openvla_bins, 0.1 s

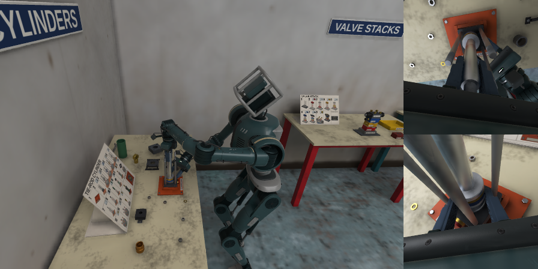R -183 261 1387, -56 75 -35, -77 -33 54, 47. L -188 135 1303, -5 88 48, 29 -45 85, 25. Base. Camera 967, 5 -87 -48

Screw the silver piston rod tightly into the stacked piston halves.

128 128 128 128 128 128 91 128 128 128 128 128 129 92 128 128 128
